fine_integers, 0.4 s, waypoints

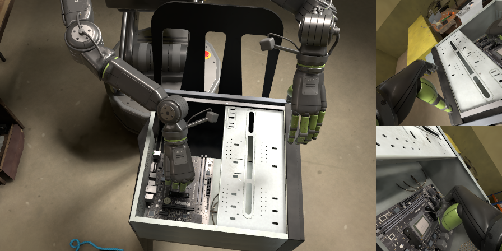R 626 138 515, 15 -8 -99, 95 28 12, 0, tips 21 45 80, 18 49 125, 6 44 74, -10 40 66, -22 38 60. L 509 404 687, 0 0 -100, -100 0 0, 96, tips 15 12 123, 21 -106 124, 4 -106 125, -13 -107 122, -28 -104 102. Camera 968 183 1428, -50 -4 -87, -5 100 -1
62600,13796,51498,17855,23786,360,0,2115,4453,8033,1756,4904,12499,596,4369,7440,-1002,4048,6649,-2213,3842,5952,50940,40380,68700,22198,-22187,0,9600,1503,1196,12309,2112,-10563,12424,396,-10617,12530,-1257,-10691,12154,-2816,-10437,10222

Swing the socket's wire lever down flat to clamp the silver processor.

62426,11293,50023,17147,23097,-1156,0,2112,4464,8039,1656,4708,12400,594,4369,7430,-987,4008,6676,-2210,3843,5943,50958,40331,68685,22206,-22202,2,9600,1502,1194,12310,2112,-10562,12425,396,-10616,12531,-1257,-10692,12153,-2816,-10436,10223
